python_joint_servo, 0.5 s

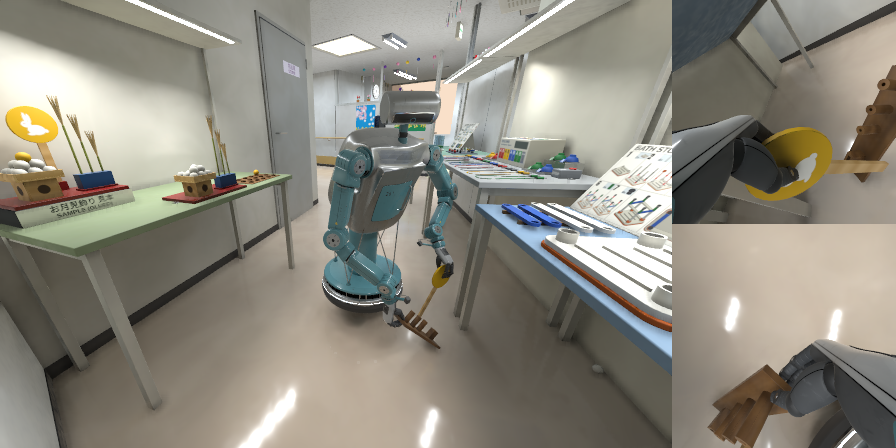R joints 19 15 -34 73 -158 50 -54, 390 -116 238, 16 75 -64, -13 -63 -77, 6, tips 15 39 123, 20 60 124, 4 60 125. L joints 29 49 -75 108 -31 -49 91, 383 191 346, 4 -5 -100, -98 18 -5, 3, tips 16 -37 124, 21 -55 125, 5 -55 125. Torso joints 18. Base. Camera 911 -845 1036, -75 55 -37, 59 81 -1
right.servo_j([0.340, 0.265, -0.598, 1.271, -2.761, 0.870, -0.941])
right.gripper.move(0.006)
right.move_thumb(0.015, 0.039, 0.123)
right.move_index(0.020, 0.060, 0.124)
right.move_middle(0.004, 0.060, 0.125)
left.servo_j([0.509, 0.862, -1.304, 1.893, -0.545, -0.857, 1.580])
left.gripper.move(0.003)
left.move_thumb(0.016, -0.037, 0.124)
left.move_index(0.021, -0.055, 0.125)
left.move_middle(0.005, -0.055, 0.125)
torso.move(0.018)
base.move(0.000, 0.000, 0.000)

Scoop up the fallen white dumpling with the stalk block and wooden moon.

right.servo_j([0.341, 0.301, -0.604, 1.227, -2.582, 0.754, -1.073])
right.gripper.move(0.000)
right.move_thumb(0.018, 0.066, 0.110)
right.move_index(0.020, 0.043, 0.117)
right.move_middle(0.004, 0.048, 0.120)
left.servo_j([0.510, 0.862, -1.305, 1.893, -0.545, -0.857, 1.580])
left.gripper.move(0.000)
left.move_thumb(0.017, -0.060, 0.114)
left.move_index(0.020, -0.039, 0.119)
left.move_middle(0.005, -0.046, 0.121)
